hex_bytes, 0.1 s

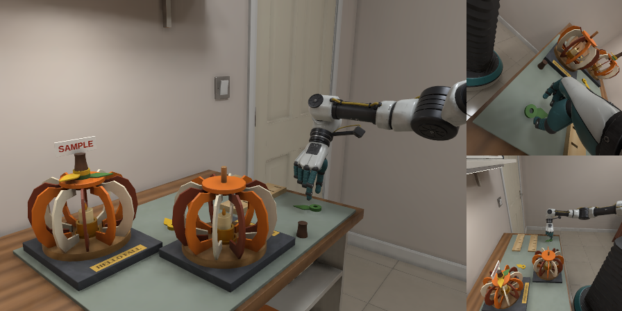R 229 361 978, 0 100 0, -57 0 -82, 30, tips 15 16 124, 15 78 125, 6 44 74, -10 40 66, -22 39 59. Base. Camera 422, 0 25 97, 100 -1 0

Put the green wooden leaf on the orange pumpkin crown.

80C7EC80F8027F57F2B14800800800800800800800800800800800800800800800800800800
